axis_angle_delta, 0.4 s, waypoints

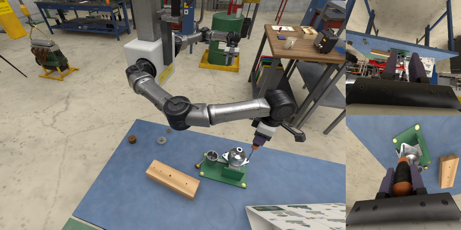R 665 -338 275, 0 0 -100, -19 -98 0, 29. L 434 311 257, 9 -57 -82, 99 17 -1, 26. Base. Camera 526 -836 787, -31 65 -69, 91 41 -2

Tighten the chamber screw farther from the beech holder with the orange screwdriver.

right position: 0.0 -0.2 -0.3; rotation: 0.00 0.00 -1.00 56.2; gripper: 0.0
left position: 0.0 0.0 0.0; rotation: -0.96 0.08 0.26 0.1
